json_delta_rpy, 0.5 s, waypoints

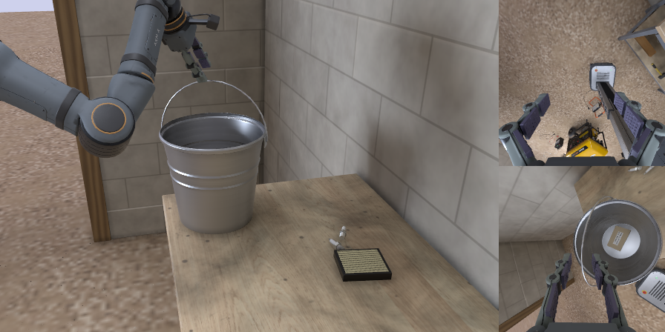R 570 -376 421, 59 -3 -81, -78 -30 -55, 37. L 402 337 530, 0 0 -100, 0 -100 0, 106. Camera -332 -1066 682, 77 48 -42, 52 -85 0

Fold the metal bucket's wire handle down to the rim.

{"right": {"position": {"x": 21.2, "y": -0.4, "z": -28.9}, "rotation": {"roll": 0.0, "pitch": 0.1, "yaw": -0.9}, "grip": 0.27}, "left": {"position": {"x": 0.7, "y": 0.2, "z": -0.3}}}
